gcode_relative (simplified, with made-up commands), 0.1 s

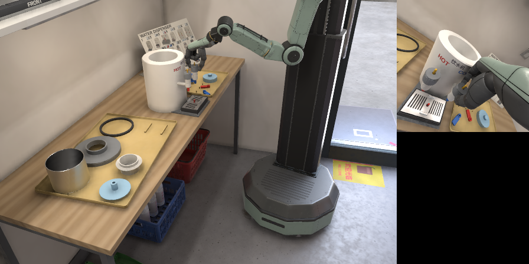R 300 -478 1013, 0 -14 -99, 1 -99 14, 20, tips 20 29 149, 20 84 150, 8 52 90, -13 48 80. Base. Camera 1676 371 1683, -71 -44 -55, -50 86 -4

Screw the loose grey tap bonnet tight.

G91 G1 X0.0 Y0.0 Z0.0 A0.0 B0.0 C0.0 S3.7
M100 (thumb) 1.0 6.5 -0.9
M100 (index) -0.1 -1.4 -0.9
M100 (ring) 0.0 0.0 -1.1
